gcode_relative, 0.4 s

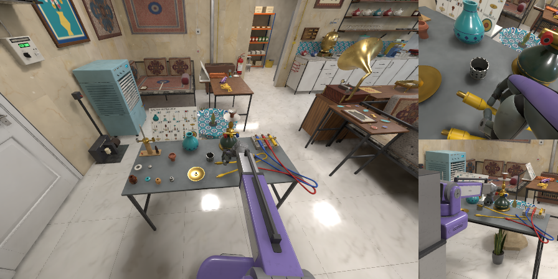R 693 108 70, -32 26 -91, 93 24 -26, 0, tips 18 38 104, 19 58 105, 7 32 72, -8 28 66, -17 31 57. Base. Camera 41 176 858, 76 4 -65, 5 -100 0

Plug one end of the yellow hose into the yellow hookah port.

G91 G1 X14.5 Y-6.2 Z27.2 A4.7 B-4.6 C-15.2 S0.0
M100 (middle) 0.1 0.9 -1.4
